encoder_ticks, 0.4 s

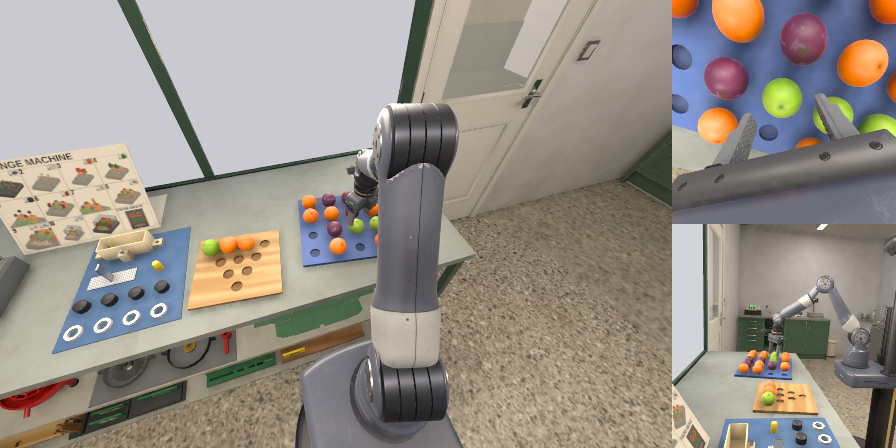R joints 15 42 82 5 52 -46, 548 -112 89, 8 5 -100, 48 -88 0, 70. Torso joints 530. Base. Camera 16 130 703, 63 -19 -75, -29 -96 0
2215,2529,2977,2103,2641,1525,70,530,0,0,2048

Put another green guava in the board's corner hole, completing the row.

2207,2578,2994,2099,2572,1531,62,530,0,0,2048
